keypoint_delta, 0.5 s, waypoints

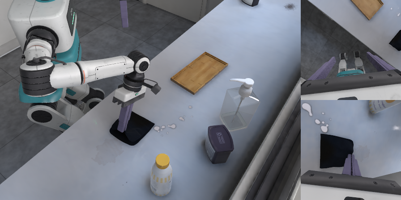R -104 772 544, -25 90 -36, -50 -43 -75, 2. L -111 574 979, 0 100 0, 12 0 -99, 128. Camera 816, 0 75 66, 100 0 0

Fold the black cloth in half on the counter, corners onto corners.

R497507495497497497502501503 L500500500
